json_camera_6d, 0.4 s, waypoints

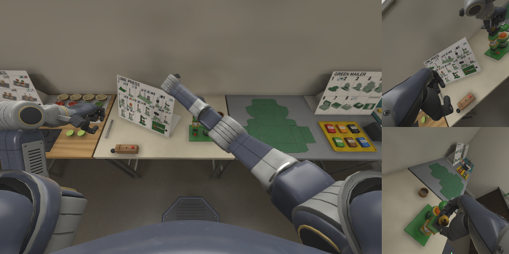R 31 -86 766, -1 53 85, 99 -12 8, 21, tips 13 27 124, 23 63 124, 6 63 125, -10 43 57, -22 42 51. L -356 -8 552, 0 53 85, -17 83 -52, 12, tips 17 -28 106, 17 -66 108, 6 -43 74, -10 -41 66, -22 -39 60. Base. Head 0 58. Camera 847, 0 -53 -85
{"right": {"position": [0.031, -0.086, 0.766], "rotation": [-0.149, -0.840, 0.521, 0.989, -0.123, 0.084], "gripper": 0.021, "thumb": [0.013, 0.027, 0.124], "index": [0.023, 0.063, 0.124], "middle": [0.006, 0.063, 0.125], "ring": [-0.010, 0.043, 0.057], "little": [-0.022, 0.042, 0.051]}, "left": {"position": [-0.356, -0.008, 0.552], "rotation": [0.985, 0.147, -0.094, -0.175, 0.833, -0.525], "gripper": 0.012, "thumb": [0.017, -0.028, 0.106], "index": [0.017, -0.066, 0.108], "middle": [0.006, -0.043, 0.074], "ring": [-0.010, -0.041, 0.066], "little": [-0.022, -0.039, 0.060]}, "base": [0.000, 0.000, 0.000], "head": [0.001, 1.011]}

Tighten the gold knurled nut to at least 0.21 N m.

{"right": {"position": [0.032, -0.085, 0.766], "rotation": [-0.175, -0.836, 0.521, 0.985, -0.150, 0.090], "gripper": 0.019, "thumb": [0.012, 0.027, 0.124], "index": [0.024, 0.063, 0.124], "middle": [0.006, 0.064, 0.125], "ring": [-0.010, 0.043, 0.056], "little": [-0.022, 0.042, 0.051]}, "left": {"position": [-0.355, -0.008, 0.552], "rotation": [0.985, 0.147, -0.094, -0.174, 0.833, -0.525], "gripper": 0.012, "thumb": [0.017, -0.028, 0.106], "index": [0.017, -0.066, 0.108], "middle": [0.006, -0.044, 0.074], "ring": [-0.010, -0.041, 0.066], "little": [-0.022, -0.039, 0.059]}, "base": [0.000, 0.000, 0.000], "head": [0.000, 1.010]}
